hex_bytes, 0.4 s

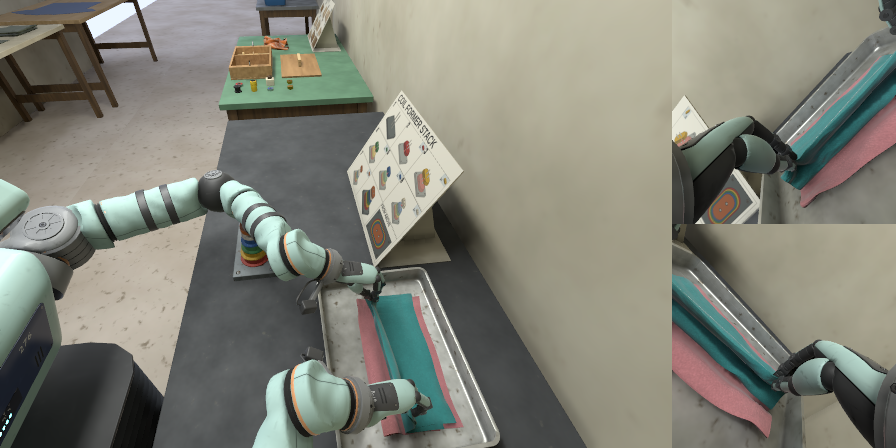R 107 550 179, 32 95 5, 93 -32 14, 0, tips 13 40 104, 18 50 106, 4 54 105. L 76 549 385, 32 95 5, -94 33 -14, 0, tips 11 -36 105, 18 -43 106, 3 -43 106. Base. Camera 1403, 0 67 74, 100 0 0

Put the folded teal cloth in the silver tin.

7FB7038A68A17FE7FDFFF7F579084780784C81E80781F80D7FC9008B07487F2806FF77EF87384180979C8327FF7B081C800800800
